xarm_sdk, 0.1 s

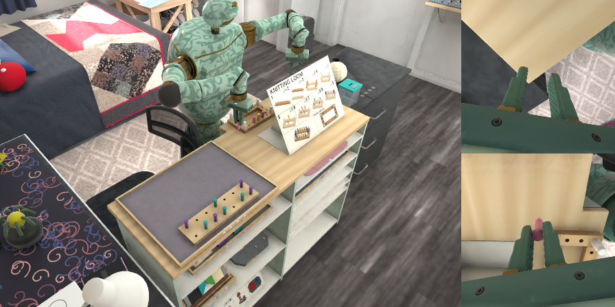R 402 -194 112, 1 -1 -100, -99 -12 -1, 14. L 358 331 101, -1 0 -100, -86 -50 0, 28. Base. Camera 1181 -1167 1050, -48 56 -67, 77 64 -2
right.set_servo_cartesian([402.4, -194.3, 112.1, -179.5, -0.5, -83.0])
right.set_gripper_position(106)
left.set_servo_cartesian([358.0, 331.4, 101.3, 179.8, 0.4, -59.7])
left.set_gripper_position(214)
base.move(0.0, 0.0, 0.0)

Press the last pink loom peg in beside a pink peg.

right.set_servo_cartesian([371.7, -150.3, 112.1, -180.1, 0.3, -83.0])
right.set_gripper_position(0)
left.set_servo_cartesian([358.0, 331.5, 101.3, 179.8, 0.3, -59.7])
